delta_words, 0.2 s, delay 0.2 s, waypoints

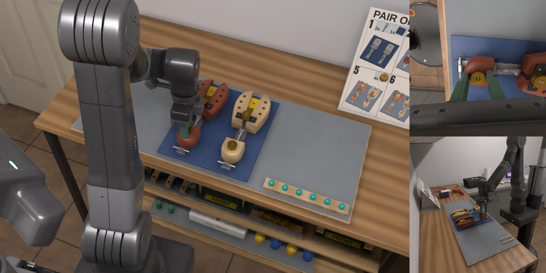R -49 913 762, 0 100 0, 23 0 97, 31. Base. Camera 993, 0 78 63, 100 0 0

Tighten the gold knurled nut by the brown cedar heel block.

R right 0 ccw 51 B500500500
